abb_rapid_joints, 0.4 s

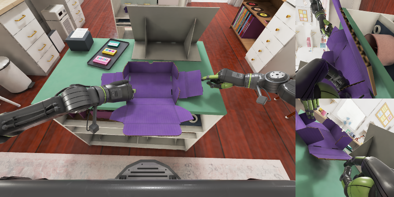R joints 47 71 -62 86 148 -46 -86, 491 -299 757, 23 43 -87, 43 76 49, 0, tips 32 78 94, 29 109 121, 5 40 64, -10 38 59, -22 37 54. L joints 44 55 -62 134 35 -45 -20, 431 88 790, 71 -4 -70, -4 99 -9, 0, tips 14 -40 123, 22 -51 124, 7 -53 126, -10 -43 55, -22 -42 51. Torso joints 264. Base. Head 0 55. Camera 93 -1 1227, 57 0 -82, 0 -100 0
T_ROB_R: MoveAbsJ [46.8,71.2,-61.9,86.2,148.0,-46.0,-86.4], vmax, fine, tool0;
T_ROB_R: g_MoveTo 0.0;
T_ROB_R: Set_thumb [32.4,78.3,94.3];
T_ROB_R: Set_index [28.8,109.4,121.2];
T_ROB_R: Set_middle [5.3,40.0,64.2];
T_ROB_R: Set_ring [-9.6,37.8,58.8];
T_ROB_R: Set_little [-22.1,37.2,54.5];
T_ROB_L: MoveAbsJ [44.1,55.0,-61.7,133.8,34.9,-45.2,-20.4], vmax, fine, tool0;
T_ROB_L: g_MoveTo 0.0;
T_ROB_L: Set_thumb [13.9,-40.2,123.4];
T_ROB_L: Set_index [21.7,-50.8,124.3];
T_ROB_L: Set_middle [6.7,-52.6,125.5];
T_ROB_L: Set_ring [-10.0,-42.7,55.5];
T_ROB_L: Set_little [-21.9,-42.2,50.8];
Set_torso [264.1];
Set_base [0.0,0.0,0.0];
Set_head [0.0,54.9];

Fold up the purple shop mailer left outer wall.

T_ROB_R: MoveAbsJ [47.0,70.4,-61.0,87.7,148.1,-47.6,-86.6], vmax, fine, tool0;
T_ROB_R: Set_thumb [32.3,78.2,94.2];
T_ROB_R: Set_index [29.9,110.4,120.7];
T_ROB_R: Set_middle [5.3,40.0,64.1];
T_ROB_R: Set_ring [-9.6,37.8,58.7];
T_ROB_R: Set_little [-21.5,37.4,54.0];
T_ROB_L: MoveAbsJ [54.1,51.4,-63.3,125.7,56.7,-51.6,-24.6], vmax, fine, tool0;
T_ROB_L: Set_thumb [20.5,-77.2,102.6];
T_ROB_L: Set_index [19.7,-35.8,117.3];
T_ROB_L: Set_middle [3.8,-31.0,111.0];
T_ROB_L: Set_ring [-10.1,-43.0,55.1];
T_ROB_L: Set_little [-21.2,-41.5,51.6];
